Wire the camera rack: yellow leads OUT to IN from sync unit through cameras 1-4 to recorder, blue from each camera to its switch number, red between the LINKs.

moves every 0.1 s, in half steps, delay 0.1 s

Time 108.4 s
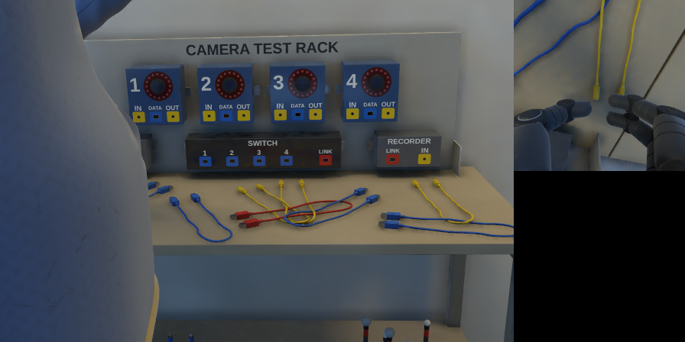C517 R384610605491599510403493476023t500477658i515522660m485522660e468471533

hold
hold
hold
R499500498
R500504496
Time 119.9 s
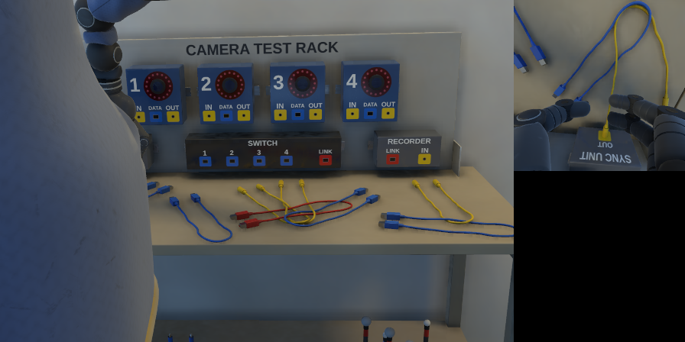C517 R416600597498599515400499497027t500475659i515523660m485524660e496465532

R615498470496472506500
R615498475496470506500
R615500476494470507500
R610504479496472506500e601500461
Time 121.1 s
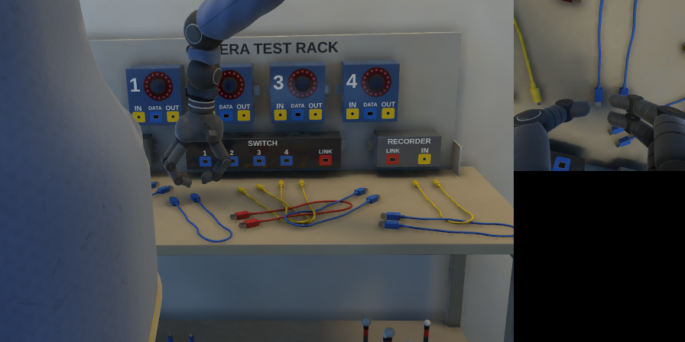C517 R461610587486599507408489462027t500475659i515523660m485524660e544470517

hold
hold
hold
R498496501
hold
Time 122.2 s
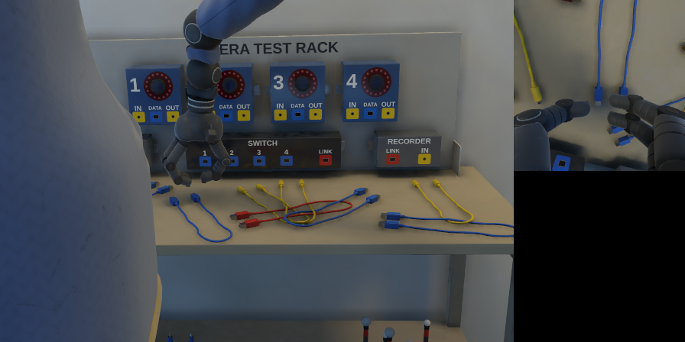C517 R460610587486599507408490462027t500475659i515523660m485524660e544470517

R500506494
R500506494500498500500
R500506494
R500506494
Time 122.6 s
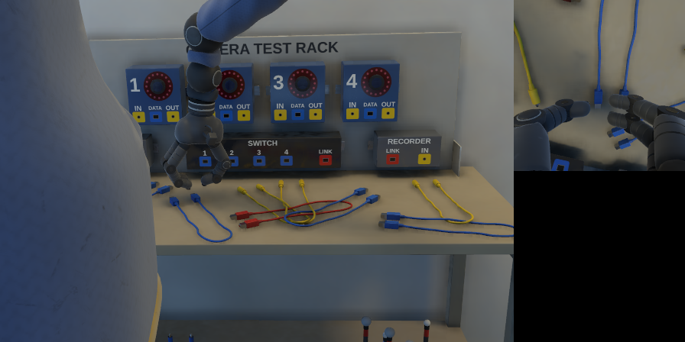C517 R461612587486599507408490461027t500475659i515523660m485524660e544470517

R500506494
R500506494500498500500
R499506492
R499506492
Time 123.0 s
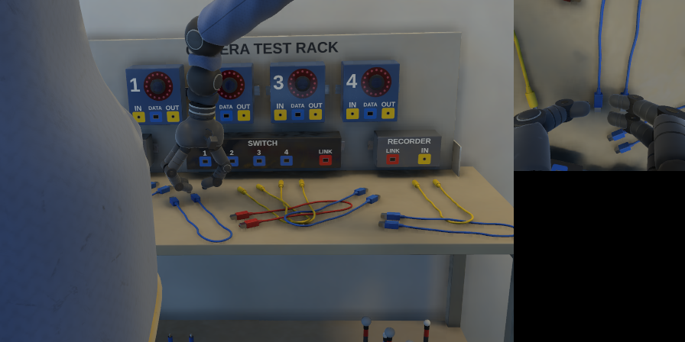C517 R461614586486599507409490461027t500475659i515523660m485524660e544472517

R500506494
R500506494
R500506494500498500500
R500506494
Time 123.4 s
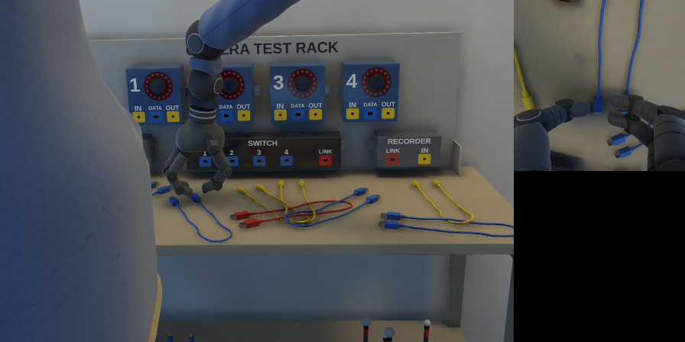C517 R461616585486599507409490460027t500475659i515523660m485524660e544473517

R500506494
R499506496
R497506499
R497506499
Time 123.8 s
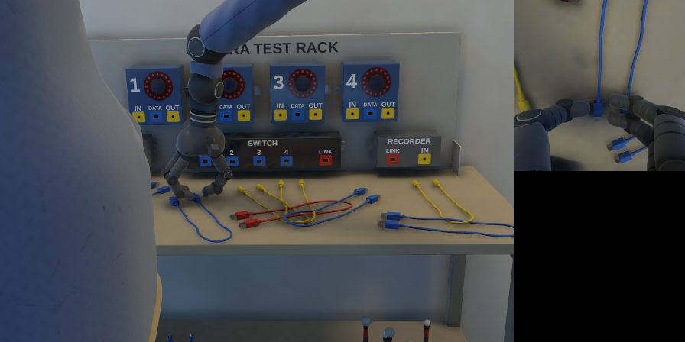C517 R461618584486599507409489460027t500475659i515523660m485524660e545474517

R499506498
R499506498
R499506498
R499506498
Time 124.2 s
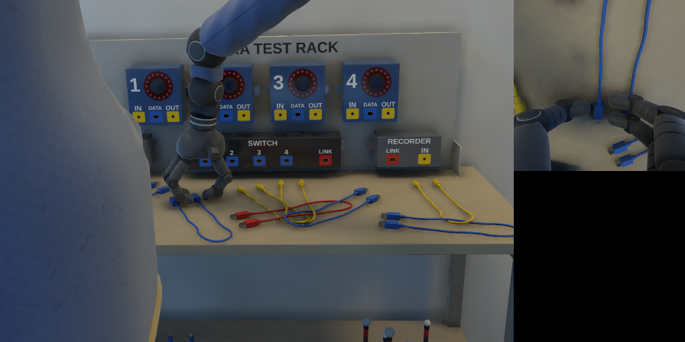C517 R461620584486599507409489460027t500475659i515523660m485524660e544475517

R499508498
R497508497
R497496497t500500501
hold
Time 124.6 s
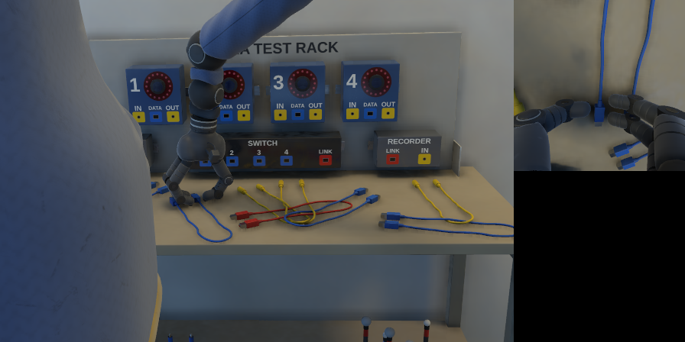C517 R461621584486599507409490460026t500475658i515523660m485524660e544476518

hold
hold
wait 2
Rt500505500i500495500m500495500
R500496496
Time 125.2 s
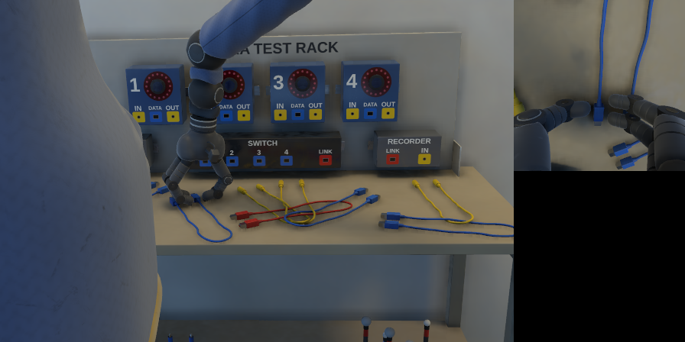C517 R461620584486599507409490460026t500475659i515523660m485524660e544476517

R500496494i500495500m500495500
Rt500503500i500495500m500495500
Rt500503500i500495500m500495500
Rt500503500i500495500m500495500
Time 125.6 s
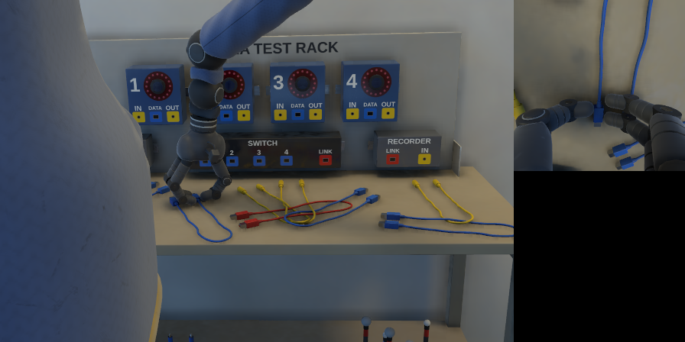C517 R461620584486599507409489460014t500481659i515517660m485517660e545476517

Rt500501500i500495500m500499500
Rt500498500i500495500m500501500
Ri500495500
Ri500495500
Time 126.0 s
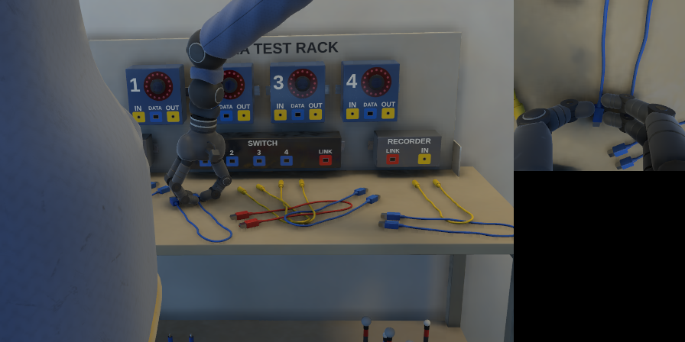C517 R461620584486599507409489460011t500481659i515511660m485516660e545476517

Ri500494500
Rt500502499i500499499m500499499
R497500499t500510496i500495496m500493497
Rt500516492i500490493m500488494
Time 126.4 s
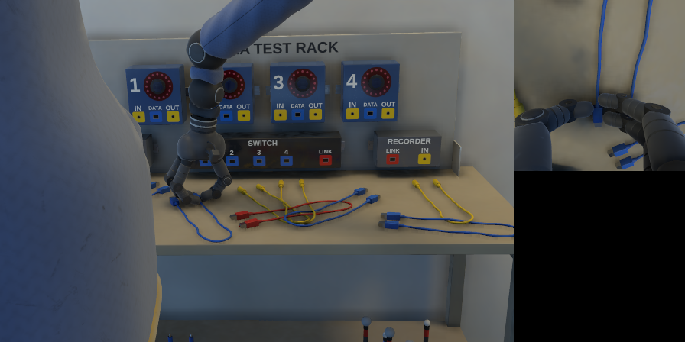C517 R461620584486599507409489460010t500480659i515508661m485516660e545476517

R499500498t500518490i500487492m500486493
R499500498t500519488i500485491m500485492
Rt500516491i500488493m500488494
Ri500487493m500487494
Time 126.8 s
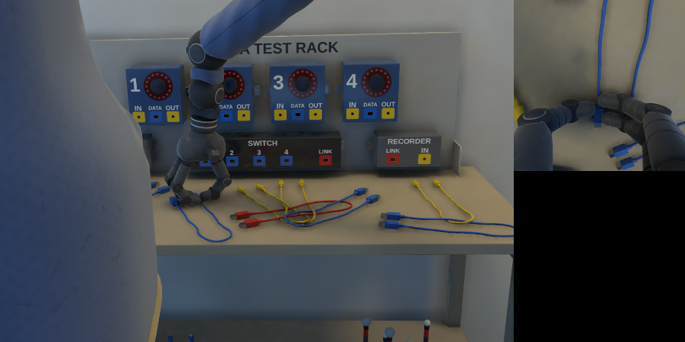C517 R461621584486599507409489460006t500483658i515508660m485515659e544476517

Rt500518489i500486492m500486493
Rt500520488i500484491m500484492
R499492498
R503474501
R509448507500504500500t500518488m500485492
R520418514502522499500t500515491i500487493m500487494
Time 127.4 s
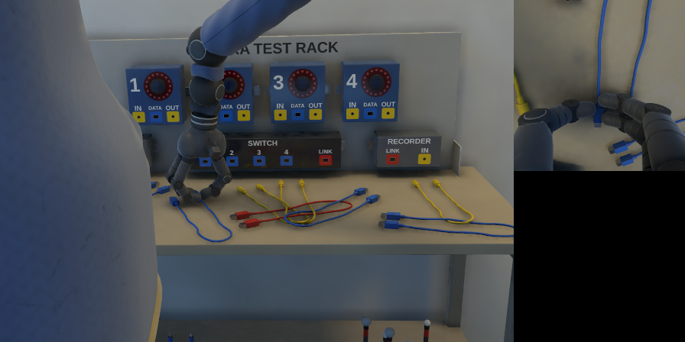C517 R462618584486599507409489460006t500483659i515508660m485515660e545475517

R534404521502542499500m500488494e529462480
R554424535502554499500t500516490m500487493e529474480
R570460552500556500500t500518489i500485491m500485492e519498488
R564512559500540500500t500520487i500484490m500484491e501522502
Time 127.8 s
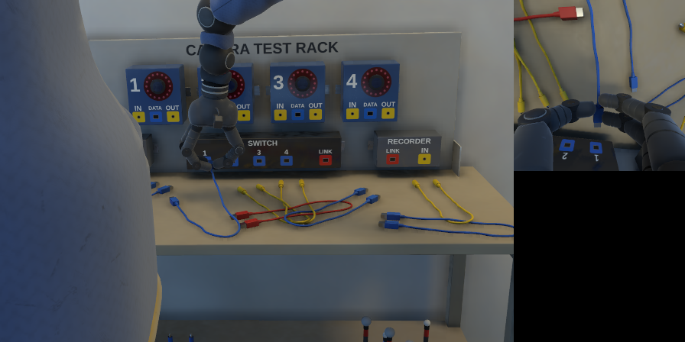C517 R472601591489599512401490490006t500483659i515508661m485515660e552468512

R544544562500522500500i500483489m500483491
R520544561t500521486
R505524556
R499508541
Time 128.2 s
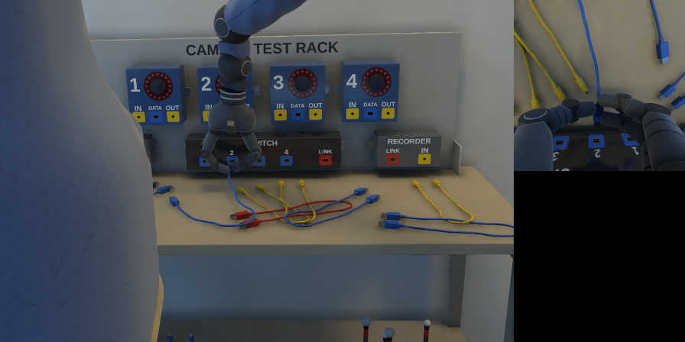C517 R480609605490599513401489505005t500483660i515508661m485514660e549473514

R500498528
R501496513
hold
R499498498502500499500
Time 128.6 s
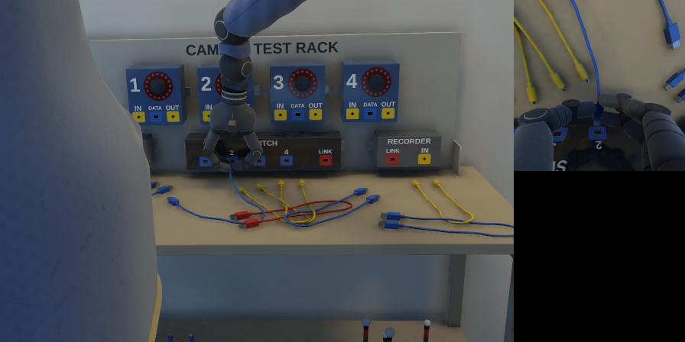C517 R481610610490599513401490505005t500483660i515508661m485514660e545475517

R497498497
hold
hold
R497494503
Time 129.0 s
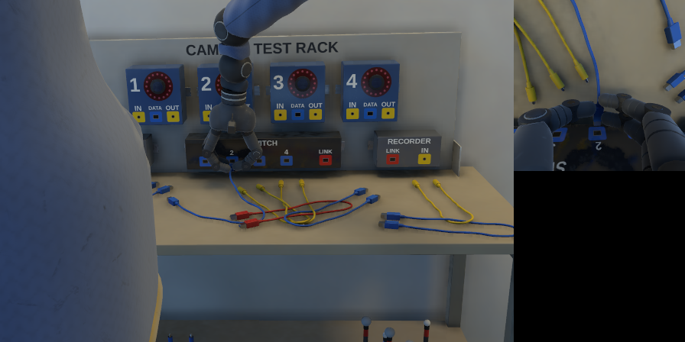C517 R480610610491599514401490505005t500483660i515508661m485514660e545475517

R497492510
R498490511499500498500
R498492511
R497492510
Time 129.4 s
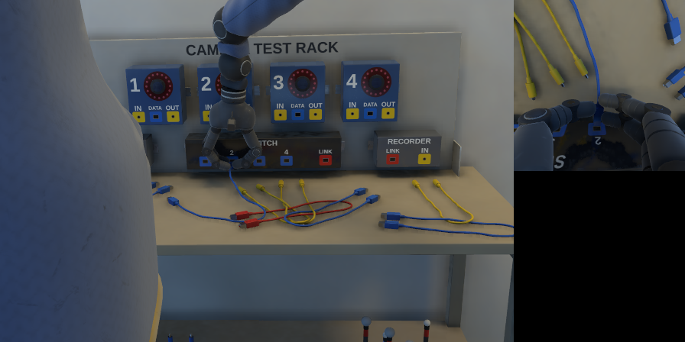C517 R480609612491599513401490505005t500483660i515508661m485514660e543475518

R498494505
R498496505
R498496505
R500498504
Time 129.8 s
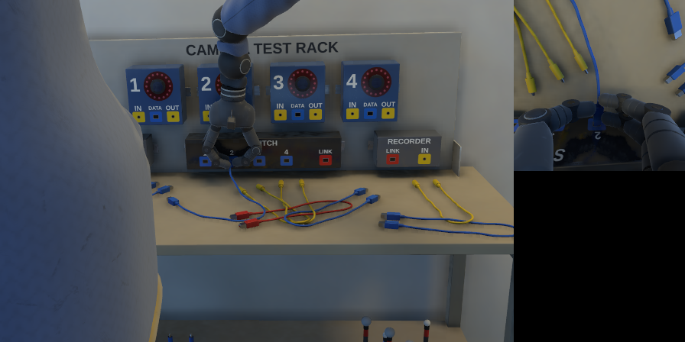C517 R480608614491599513401491505005t500483660i515508661m485514660e542475519

R498498507
hold
hold
R500498511
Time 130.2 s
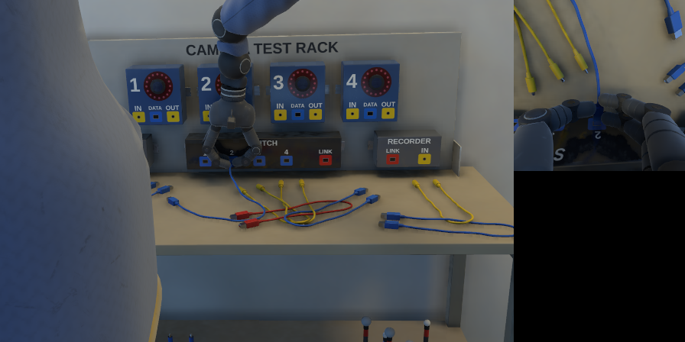C517 R480608614491599513401491505005t500483660i515508661m485514660e541476519

R499498513
R499496513e486500508
hold
hold
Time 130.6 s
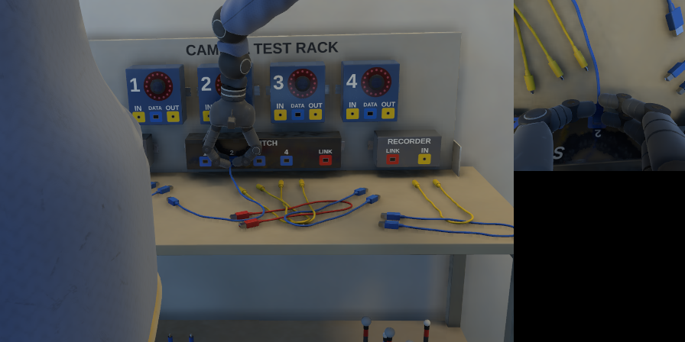C517 R480609615491599513401490505005t500483660i515508661m485514660e540475519

hold
R499496509
R499496513
R500496515
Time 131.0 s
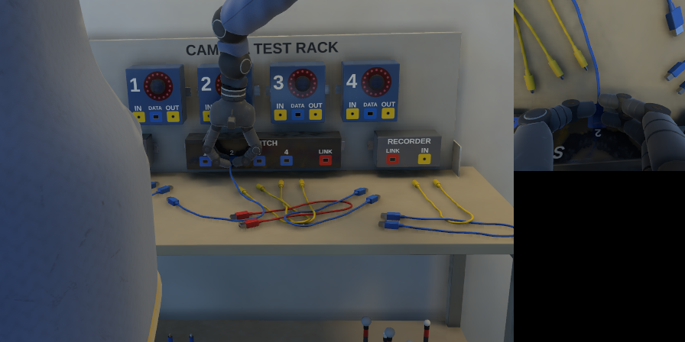C517 R480609616491599513401490505005t500483660i515508661m485514660e540475519

R498496518502498499500
R499496520
R498496518
hold
